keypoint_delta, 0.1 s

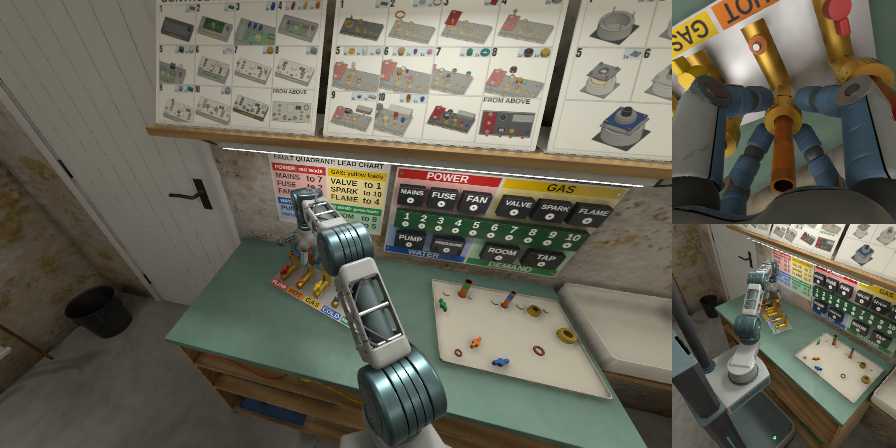R -96 644 617, 0 100 0, 17 0 99, 34, tips 0 -27 157, 27 0 157, 0 26 157, -26 0 157. Base. Camera 735, 0 61 79, 100 0 0

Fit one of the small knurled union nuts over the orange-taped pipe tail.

R501500500522500496477500504t500498500i502500500m500502500r498500500 B500500500
